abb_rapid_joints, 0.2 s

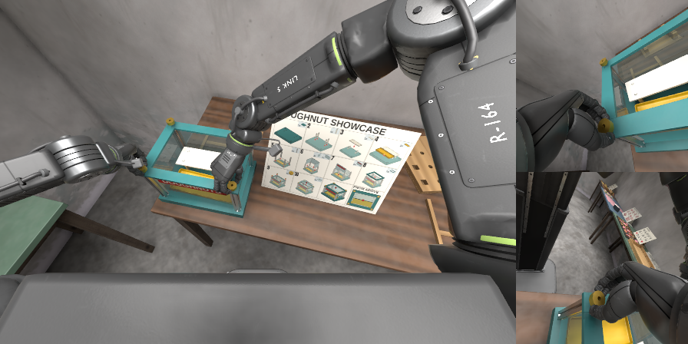R joints 114 2 -135 99 -11 38 81, 361 72 209, 0 0 -100, -70 71 0, 21, tips 12 21 105, 20 55 106, 5 55 105, -8 34 55, -18 33 50. L joints 60 87 -79 134 39 -63 74, 418 333 207, -1 0 -100, -97 -22 1, 19, tips 13 -22 105, 20 -54 106, 5 -54 106, -8 -34 55, -18 -33 50. Torso joints 792. Base. Head 0 58. Camera 123 2 667, 52 0 -85, 0 -100 0
T_ROB_R: MoveAbsJ [114.0,1.7,-134.6,98.6,-10.7,38.2,80.9], vmax, fine, tool0;
T_ROB_R: g_MoveTo 20.9;
T_ROB_R: Set_thumb [11.9,21.5,104.8];
T_ROB_R: Set_index [19.9,54.6,105.5];
T_ROB_R: Set_middle [5.5,55.4,105.2];
T_ROB_R: Set_ring [-7.9,33.7,55.3];
T_ROB_R: Set_little [-17.6,32.6,49.7];
T_ROB_L: MoveAbsJ [60.4,87.1,-79.3,134.3,39.5,-63.5,73.9], vmax, fine, tool0;
T_ROB_L: g_MoveTo 19.5;
T_ROB_L: Set_thumb [13.0,-21.7,104.7];
T_ROB_L: Set_index [19.8,-53.6,105.6];
T_ROB_L: Set_middle [5.1,-53.9,105.6];
T_ROB_L: Set_ring [-8.0,-33.6,54.7];
T_ROB_L: Set_little [-17.7,-32.9,49.7];
Set_torso [792.1];
Set_base [0.0,0.0,0.0];
Set_head [0.0,58.3];

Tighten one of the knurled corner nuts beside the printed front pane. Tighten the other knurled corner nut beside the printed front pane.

T_ROB_R: MoveAbsJ [119.7,4.1,-138.6,113.0,-0.5,9.2,98.0], vmax, fine, tool0;
T_ROB_R: g_MoveTo 4.1;
T_ROB_R: Set_thumb [13.9,39.5,99.8];
T_ROB_R: Set_index [18.9,50.6,103.5];
T_ROB_R: Set_middle [4.5,48.4,102.2];
T_ROB_R: Set_ring [-7.9,33.7,52.3];
T_ROB_R: Set_little [-17.6,32.6,47.7];
T_ROB_L: MoveAbsJ [59.6,92.2,-78.5,128.1,60.0,-41.5,31.3], vmax, fine, tool0;
T_ROB_L: g_MoveTo 3.8;
T_ROB_L: Set_thumb [14.0,-38.7,99.7];
T_ROB_L: Set_index [19.0,-47.4,103.5];
T_ROB_L: Set_middle [5.1,-47.9,102.6];
T_ROB_L: Set_ring [-7.8,-33.4,52.1];
T_ROB_L: Set_little [-17.7,-32.9,48.0];
Set_base [0.1,-0.1,0.0];
